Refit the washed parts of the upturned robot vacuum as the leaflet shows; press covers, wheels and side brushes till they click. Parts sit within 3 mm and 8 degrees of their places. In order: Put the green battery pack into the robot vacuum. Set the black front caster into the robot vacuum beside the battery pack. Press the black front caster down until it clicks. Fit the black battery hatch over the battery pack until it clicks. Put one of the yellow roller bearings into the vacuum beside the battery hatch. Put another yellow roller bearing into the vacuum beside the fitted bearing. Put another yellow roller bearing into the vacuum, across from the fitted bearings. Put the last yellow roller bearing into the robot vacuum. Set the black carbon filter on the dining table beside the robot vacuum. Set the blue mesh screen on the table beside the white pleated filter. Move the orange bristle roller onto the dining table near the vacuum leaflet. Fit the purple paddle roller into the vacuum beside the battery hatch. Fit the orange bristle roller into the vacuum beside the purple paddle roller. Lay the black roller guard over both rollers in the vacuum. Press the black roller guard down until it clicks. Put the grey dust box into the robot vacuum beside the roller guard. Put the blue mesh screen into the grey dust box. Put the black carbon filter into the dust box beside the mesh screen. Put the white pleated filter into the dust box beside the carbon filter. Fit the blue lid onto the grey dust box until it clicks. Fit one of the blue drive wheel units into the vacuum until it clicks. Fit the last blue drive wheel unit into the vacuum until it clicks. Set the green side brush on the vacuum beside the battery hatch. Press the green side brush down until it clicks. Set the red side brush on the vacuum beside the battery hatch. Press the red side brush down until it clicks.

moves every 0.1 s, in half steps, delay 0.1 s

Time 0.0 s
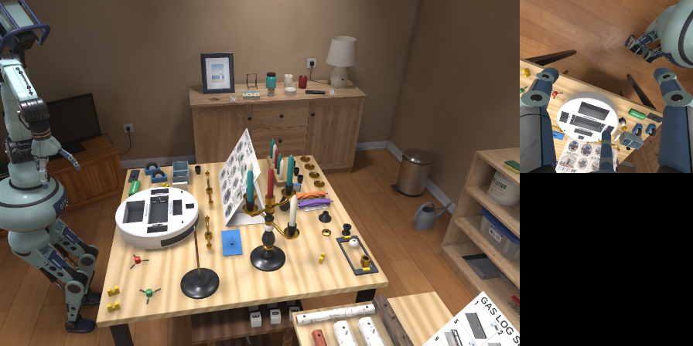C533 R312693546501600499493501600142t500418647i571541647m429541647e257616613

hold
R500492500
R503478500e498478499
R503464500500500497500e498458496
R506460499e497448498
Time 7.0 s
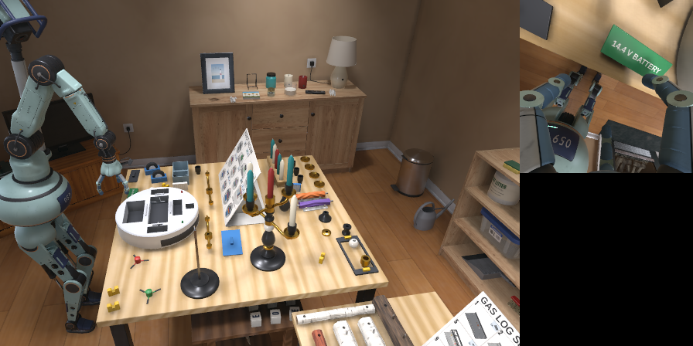C533 R335757616500600500503500400114t500435647i556533647m444533647e292619618

R524502499499560502500
R524502499498562499500
R524500499498562499500
R524500499500560500500
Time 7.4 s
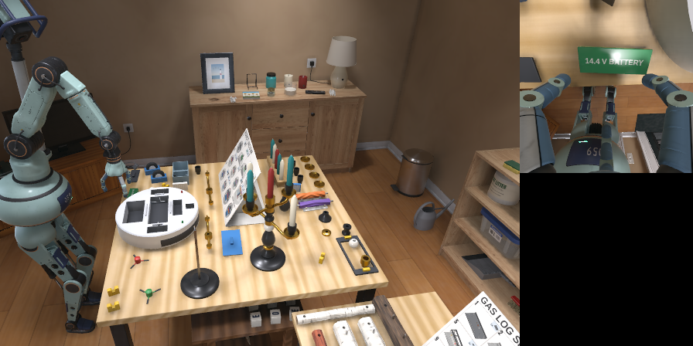C533 R341757616500600500452500412114t500435647i556533647m444533647e295621618

R525500497500560500500
R527500495498562499500
R528500497498562499500
R528502497500560500500
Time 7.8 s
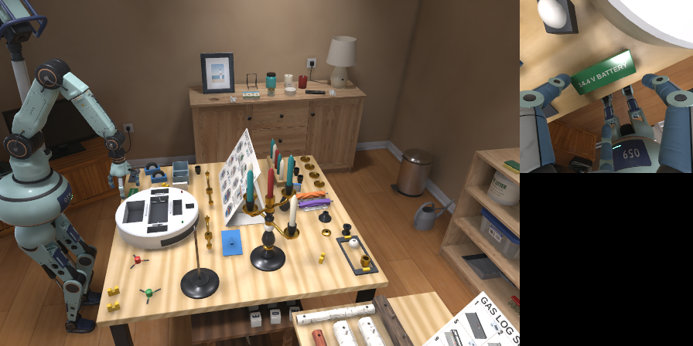C533 R347757615500600500418500443114t500435647i556533647m444533647e298623617

R530502498500558500500
R527500498500550500500
R522500497498540499500
R517500498498528499500
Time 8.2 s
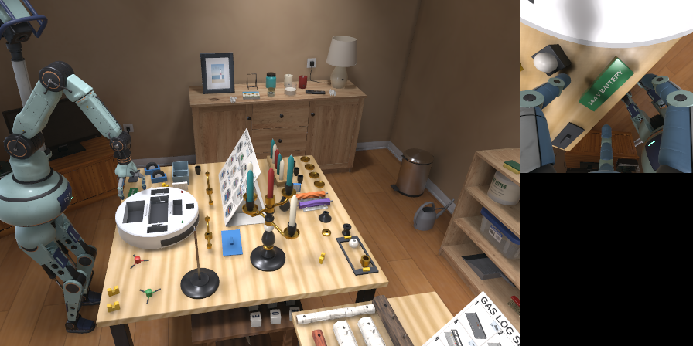C533 R353757614500600500402500478114t500435647i556533647m444533647e301625617

R511500499500516500500
R506500499500506500500
R503500500500502500500
R500500500
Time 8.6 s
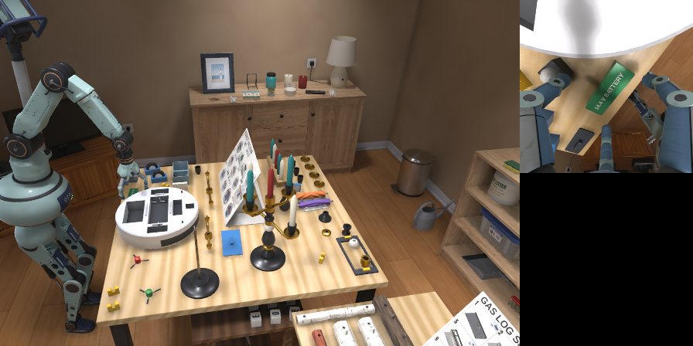C533 R354757614500600500401500486114t500435647i556533647m444533647e302626617

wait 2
Rt500513500
Rt500532500
Rt500531500
Rt500520499
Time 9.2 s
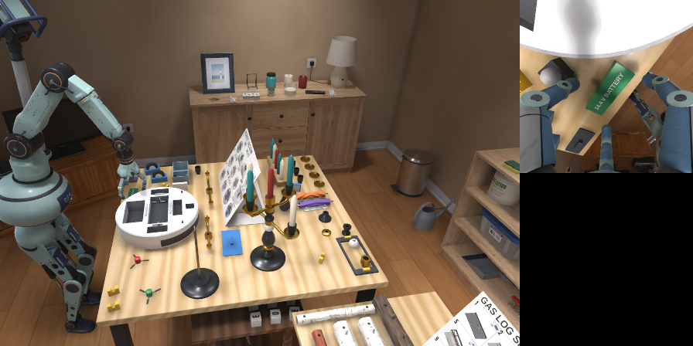C533 R354757614500600500401500486096t500461647i556533647m444533647e302626617

hold
hold
hold
hold
hold
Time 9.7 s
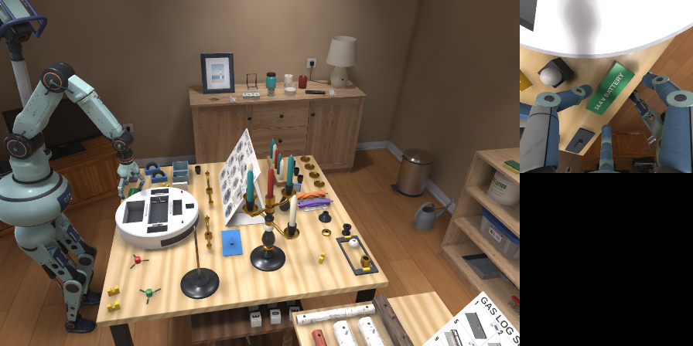C533 R354757614500600500401500486092t500468646i556533647m444533647e302626617

R497520500
R495536503
R496536502
R499526502
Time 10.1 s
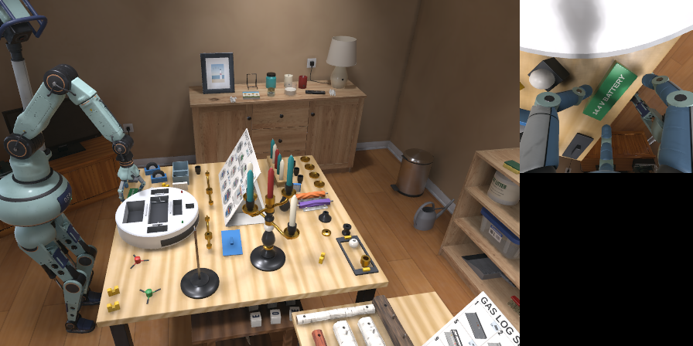C533 R353763615500600500401500486092t500468646i556533647m444533647e305629617

R500514500
R500506500
hold
hold
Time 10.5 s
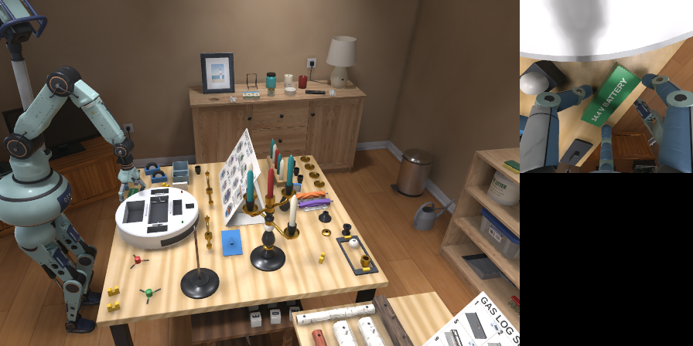C533 R353765615500600500401500486092t500468646i556533647m444533647e307630617

Rt500510500i493495500m508495500
Rt500511501
Rt500511500m506496500
Rt500508500i495497500
Rt500510498i494497500m501499500
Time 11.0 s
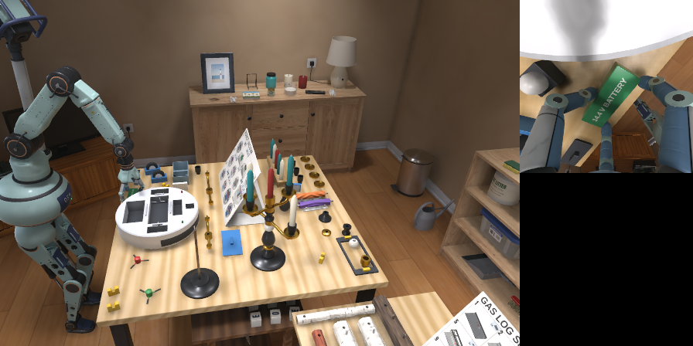C533 R353765615500600500401500486076t500477648i551529647m451529647e306630617

Rt500512497i492495500m502498500
Rt500514496i492493500
Rt500513494i491490499m503495500
Rt500513493i491487499m504492500
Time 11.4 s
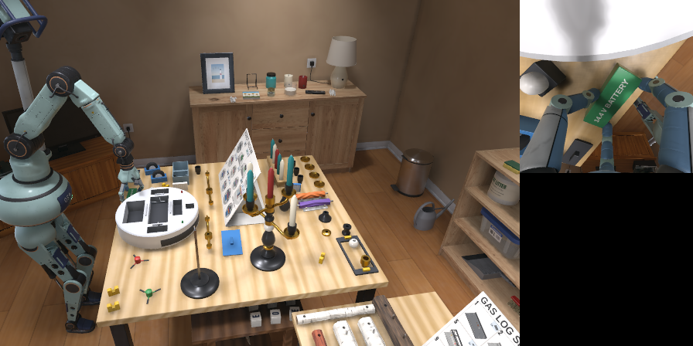C533 R353765615500600500401500486074t500481648i549531646m451531646e306630617

Rt500511492i492484499m504489499
hold
hold
R500480500
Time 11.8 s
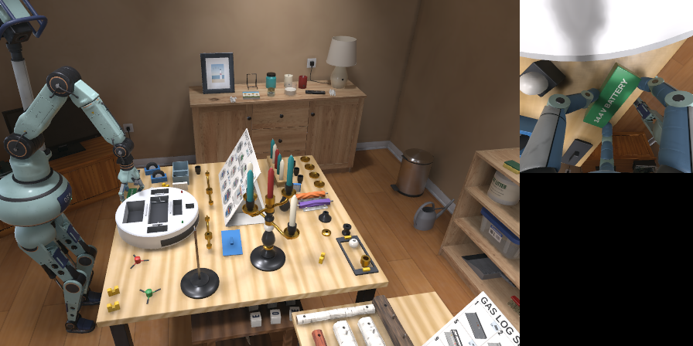C533 R353765615500600500401500486073t500479646i549528646m452529646e307630617

R498458499500502500500
R496432492
R494414482500504500500
R492404468
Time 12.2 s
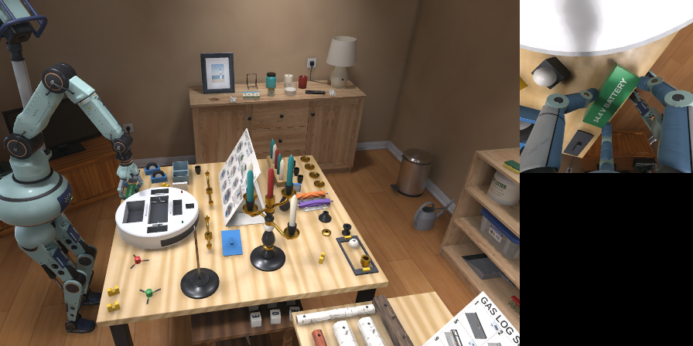C533 R353754613500600500401500487073t500479646i549527646m452529646e297622616

R494406459499504502500
R500414449499504502500
R503422444500504500500
R505436448500504500500
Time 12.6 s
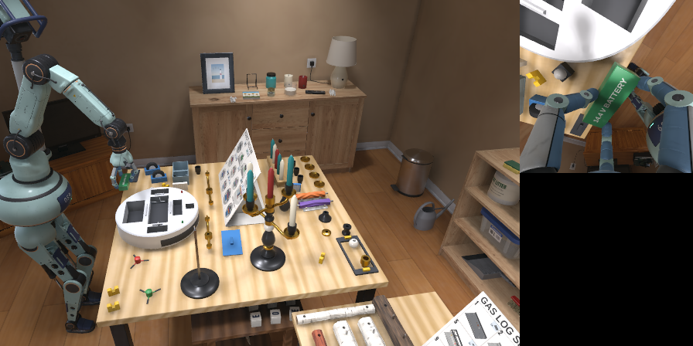C533 R352735604500600500401500490073t500479646i549527646m452529646e285616613

R505450458
R505466471
R504478482
R501490493
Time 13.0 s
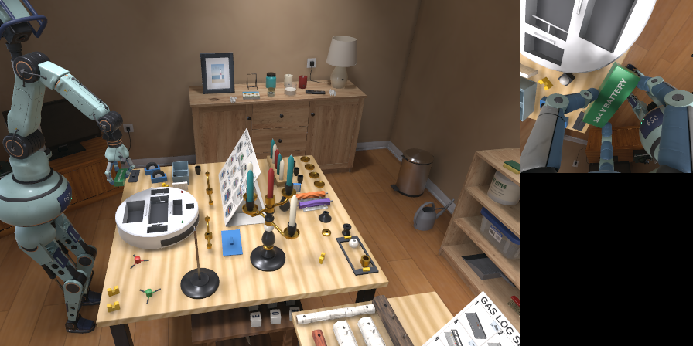C533 R353725595500600500400500491073t500479646i549527646m452529646e282614612

hold
R500500500
hold
hold
R500498500 B506497502
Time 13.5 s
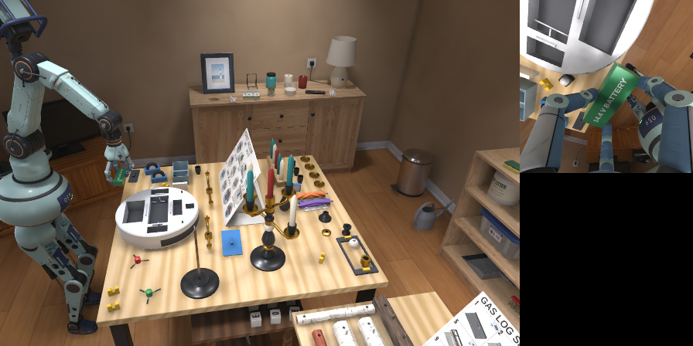C533 R353725595500600500400500491073t500479646i549527646m452529646e282614612

B515491504
B526484507
B536479510
B545475512
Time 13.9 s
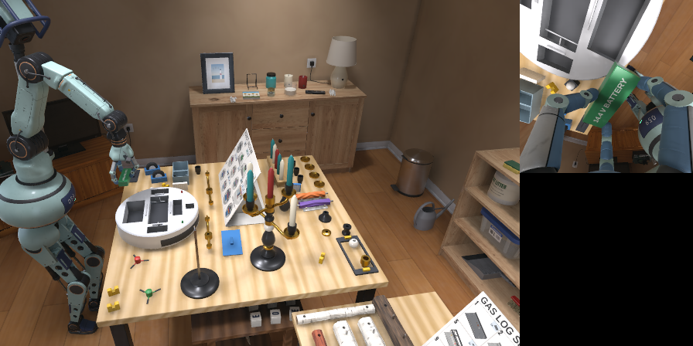C533 R364724592501600500401501489073t500479646i549527646m452529646e293614607

B550471513
B554469514
B555468515
B555469515
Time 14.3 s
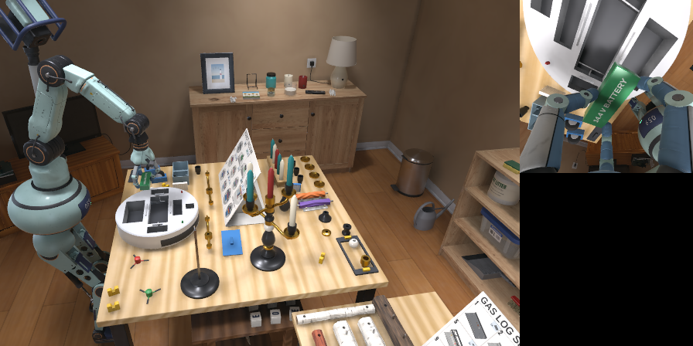C533 R389724586500600500401500485073t500479646i549527646m452529646e317614598

B552471514
B546474512
B538478510
R494496501500502500500 B529483508
